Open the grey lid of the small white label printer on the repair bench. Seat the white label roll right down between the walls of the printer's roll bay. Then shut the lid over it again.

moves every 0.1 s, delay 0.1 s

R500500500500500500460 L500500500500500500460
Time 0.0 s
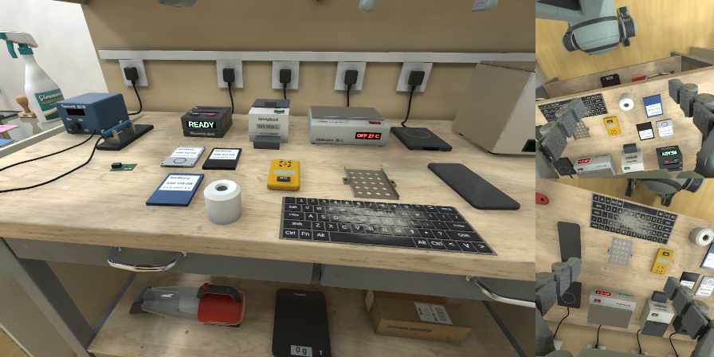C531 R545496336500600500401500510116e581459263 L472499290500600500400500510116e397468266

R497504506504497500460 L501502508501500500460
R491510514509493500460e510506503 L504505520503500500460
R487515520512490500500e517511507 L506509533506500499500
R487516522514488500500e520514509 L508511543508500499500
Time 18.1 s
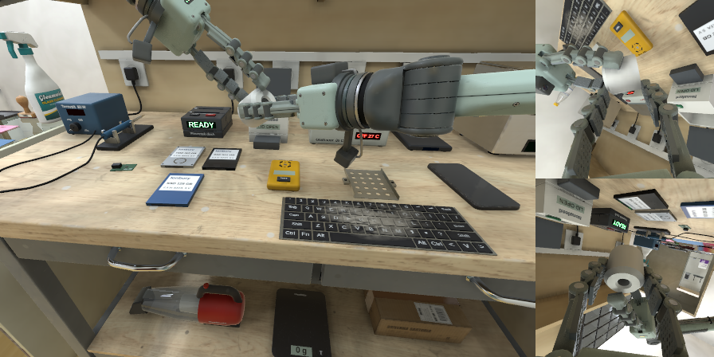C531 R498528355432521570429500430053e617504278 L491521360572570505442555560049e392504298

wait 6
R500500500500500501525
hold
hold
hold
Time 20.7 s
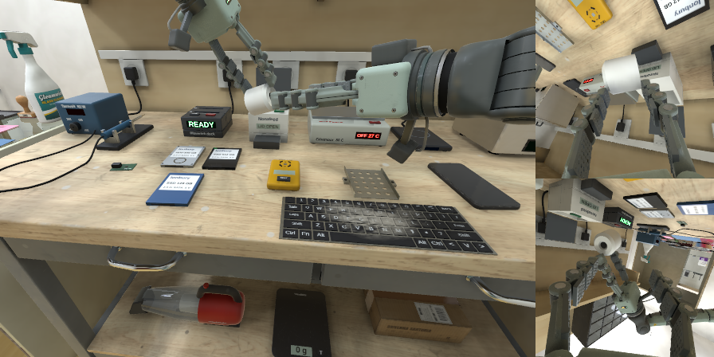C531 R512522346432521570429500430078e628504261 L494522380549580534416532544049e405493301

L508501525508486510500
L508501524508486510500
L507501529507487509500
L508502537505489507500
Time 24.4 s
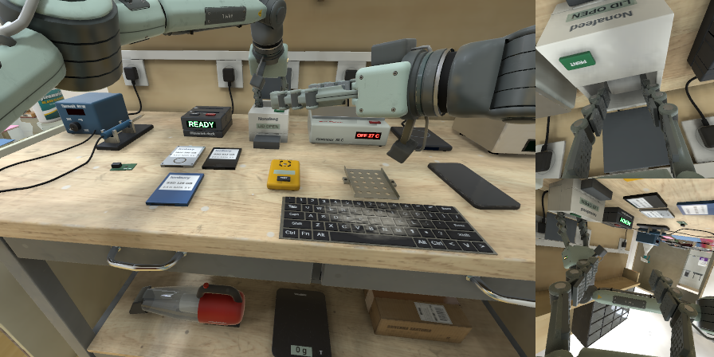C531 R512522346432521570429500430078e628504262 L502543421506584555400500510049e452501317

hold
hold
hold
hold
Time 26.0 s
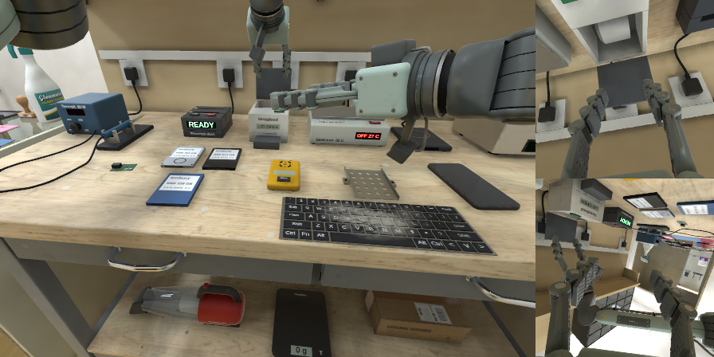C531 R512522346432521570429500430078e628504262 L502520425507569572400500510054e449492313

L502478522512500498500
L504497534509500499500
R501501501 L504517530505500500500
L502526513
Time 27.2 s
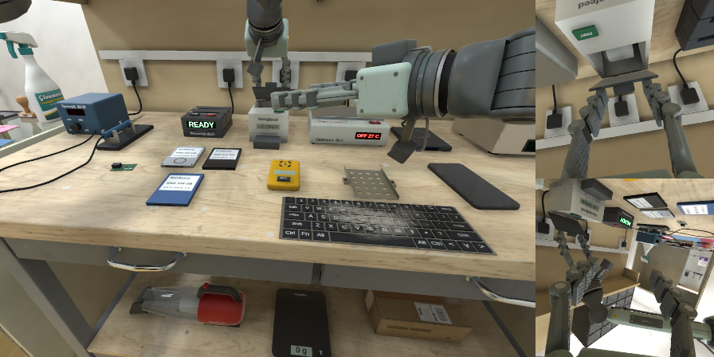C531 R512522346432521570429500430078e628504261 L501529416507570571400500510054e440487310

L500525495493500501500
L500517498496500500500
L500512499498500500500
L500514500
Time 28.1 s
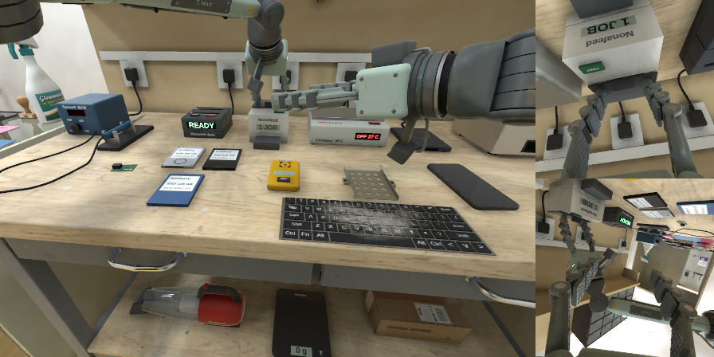C531 R512522346432521570429500430078e628504262 L501538415506575566400500510054e440491312

L495475486496500500540
L490469475495500501540
L488472469494501501540
L488477469494500501540
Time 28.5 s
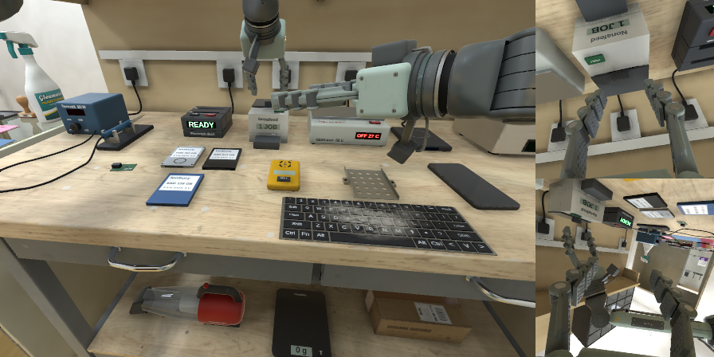C531 R512522346432521570429500430078e628504261 L499529408506579561400500510064e437486309

L490482474495500501540e489486487
L494486481496500500500e493489490
L496493490497500500500
hold
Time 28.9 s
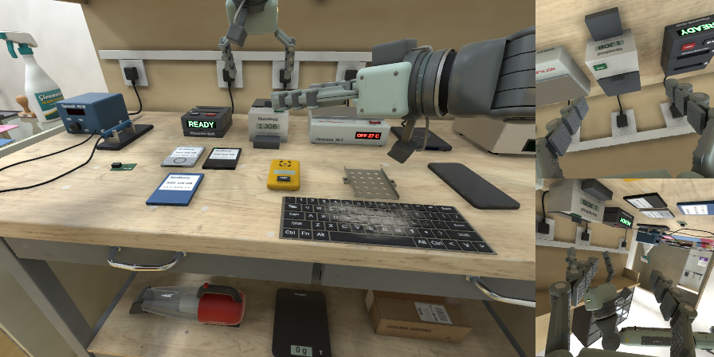C531 R512522346432521570429500430078e628504261 L495520397506583555401500510115e431480303

L500501500
hold
hold
hold
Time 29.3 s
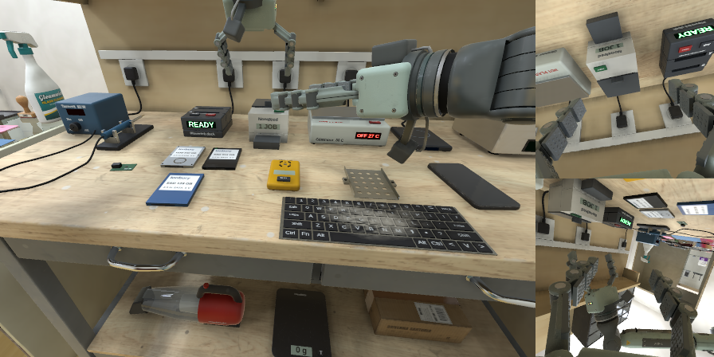C531 R512522346432521570429500430078e628504261 L494520396506584554401500510116e431480303

hold
hold
hold
hold
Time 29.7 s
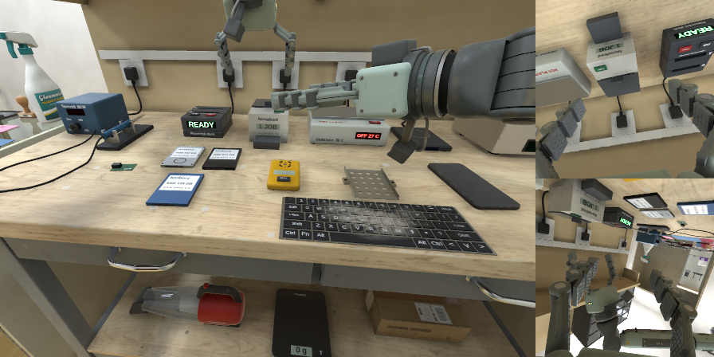C531 R512522346432521570429500430078e628504261 L494520396506584554401500510116e431480303

hold
hold
hold
hold
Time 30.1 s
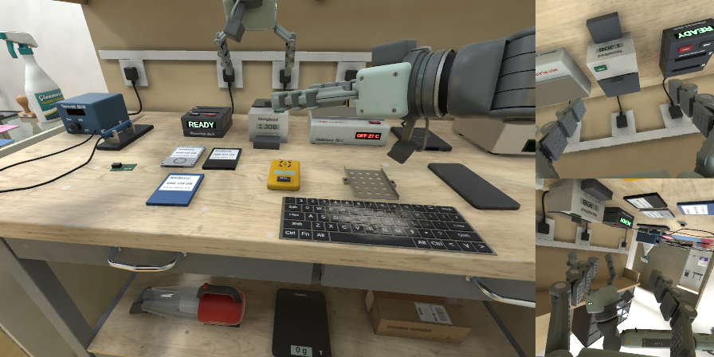C531 R512522346432521570429500430078e628504261 L494520396506584554401500510116e431480303

done
